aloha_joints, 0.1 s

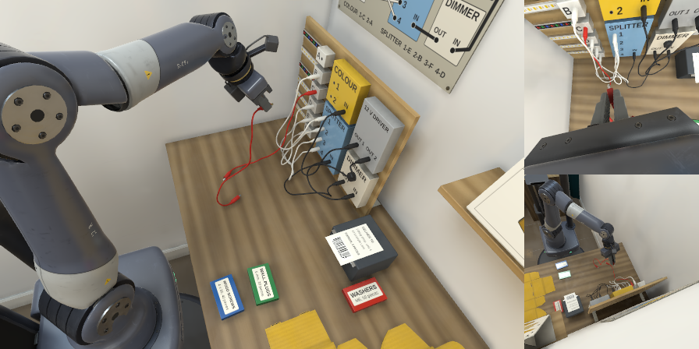R joints -41 17 79 -16 56 31, 481 300 283, 50 13 -85, 27 -96 1, 10. Torso joints 429. Base. Camera 267 -258 719, 24 61 -76, 94 -33 2
[-0.719, 0.298, 1.383, -0.284, 0.978, 0.548, 0.09, 0.429, 0.000, 0.000, 0.000]

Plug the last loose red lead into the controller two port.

[-0.677, 0.429, 1.229, -0.341, 1.006, 0.656, 0.00, 0.429, 0.000, 0.000, 0.000]
